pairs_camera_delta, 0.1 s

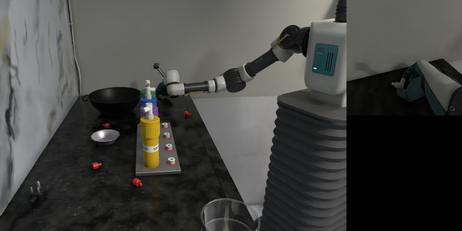R -96 -116 1599, -61 59 53, 40 -34 85, 19, tips 16 23 125, 15 70 126, 6 43 74, -10 40 67, -21 39 59. Base. Camera 503, 0 -93 -37

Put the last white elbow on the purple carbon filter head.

position x=+0 y=-1 z=+0 rotation rx=+0.0 ry=+0.1 rz=-0.1 grip=-16 thumb thumb_x=+0 thumb_y=+11 thumb_z=-3 index index_x=+2 index_y=-11 index_z=-3 middle middle_x=+0 middle_y=+0 middle_z=-2 ring ring_x=+0 ring_y=+0 ring_z=-2 little little_x=+0 little_y=+0 little_z=-2 | base forward=+0 left=+0 turn_left=+0.0
